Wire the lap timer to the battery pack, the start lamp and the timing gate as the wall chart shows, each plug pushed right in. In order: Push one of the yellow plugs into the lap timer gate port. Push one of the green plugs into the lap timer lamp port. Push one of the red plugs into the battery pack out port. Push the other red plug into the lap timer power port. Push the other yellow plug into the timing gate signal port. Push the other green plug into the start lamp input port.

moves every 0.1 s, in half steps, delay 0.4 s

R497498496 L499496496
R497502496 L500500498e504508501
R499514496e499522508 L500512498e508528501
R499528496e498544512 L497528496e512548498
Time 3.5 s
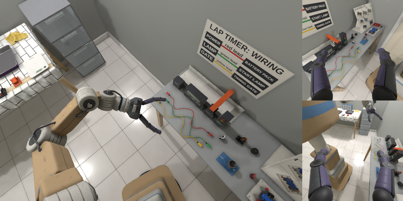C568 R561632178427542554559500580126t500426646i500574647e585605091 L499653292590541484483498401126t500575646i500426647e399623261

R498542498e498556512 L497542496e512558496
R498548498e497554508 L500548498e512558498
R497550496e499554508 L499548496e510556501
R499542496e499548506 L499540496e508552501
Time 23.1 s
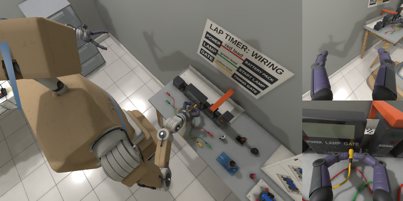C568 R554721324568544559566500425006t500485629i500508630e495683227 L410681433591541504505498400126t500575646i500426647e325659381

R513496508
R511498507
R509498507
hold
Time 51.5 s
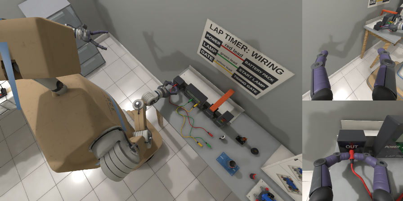C568 R524720362573541555560500420006t500487629i500509629e474687269 L410680433591540504505498400126t500575646i500426647e325659381

R499498496t500513491i500481488
Rt500505497i500493496
Rt500499500i500501500
Rt500497500i500503500
Rt500495500i500505500
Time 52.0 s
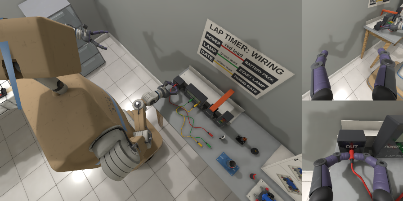C568 R524720362573541555560500420006t500487629i500509630e474687269 L410681434591541504505498400126t500575646i500426647e325659381

Rt500494500i500507500
R500496498t500497501i500506501
Rt500500501
hold
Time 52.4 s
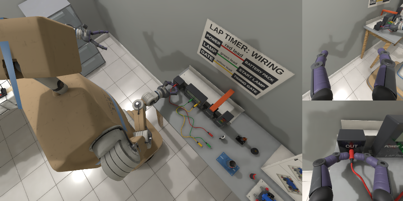C568 R524720362573541555560500420010t500484629i500511630e473687268 L410681434591541504505498400126t500575646i500426647e325659381

hold
R497478490t500498500i500503500
R497456480
R503442463502498498500
R512438444503498495500e523510448
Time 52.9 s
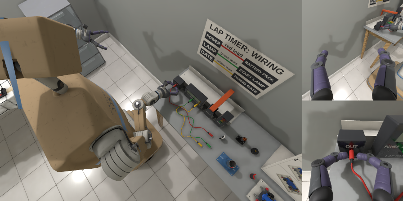C568 R524720362573541555560500420019t500481630i500517630e473687268 L410681434591541504505498400126t500575646i500426647e325659381

R523442424505498493500e532508429
R534450412505496491500e538504414
R539458407505496491500e541498405
R541462407505498493500e543490403
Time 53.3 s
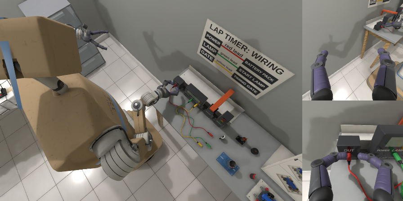C568 R524713358573540556561500421023t500480630i500520630e474688264 L410681434591541504505498400126t500575646i500426647e325659381

R542466411505498495500e543482407
R538472424503498495500e541478417
R531476437503500495500e535476432
R527480448
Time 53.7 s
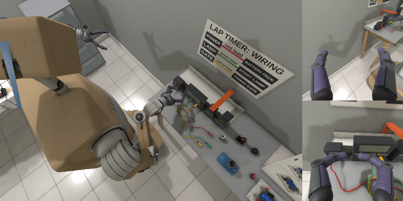C568 R531702341573535559563500423024t500479630i500520630e483689247 L410681433591541504505498400126t500575646i500426647e325659381

R516486469
R506494487
hold
hold
